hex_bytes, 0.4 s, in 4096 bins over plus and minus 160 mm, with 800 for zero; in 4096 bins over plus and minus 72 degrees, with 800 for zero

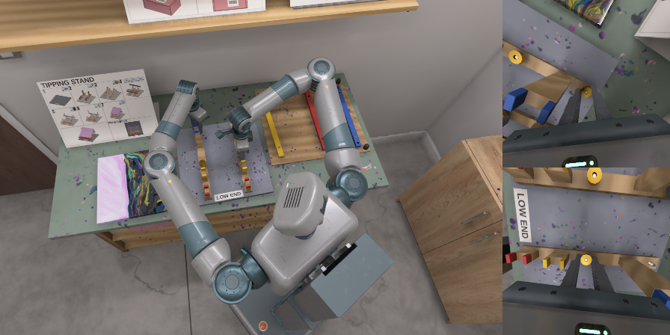R -26 1176 674, -1 100 0, -15 0 99, 27. L -227 1177 806, 0 100 0, -75 0 66, 27. Base. Camera 1228, 1 89 46, 100 -1 0

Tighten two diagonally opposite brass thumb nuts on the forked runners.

8018007F77F1801D5BFFF7FE7FB8038027FFD6BFF0800800800
